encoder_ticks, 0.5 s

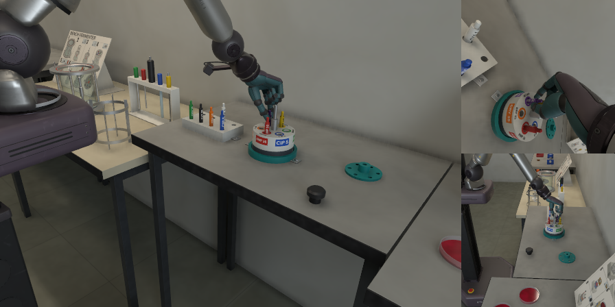R joints 28 42 5 103 9 -9 -44, 584 -226 100, 5 -36 -93, 100 5 4, 1, tips 15 35 124, 16 57 125, 6 45 65, -10 41 58, -22 41 52. Torso joints 753. Base. Camera -222 -680 422, 73 53 -43, 59 -80 2
2361,2522,2110,3224,2154,1946,1544,1,15,35,124,16,57,125,6,45,65,-10,41,58,-22,41,52,753,0,0,2048

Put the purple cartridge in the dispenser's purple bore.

2359,2507,2107,3225,2159,1960,1542,7,16,32,124,16,60,125,6,45,65,-11,42,58,-21,40,53,753,0,0,2048
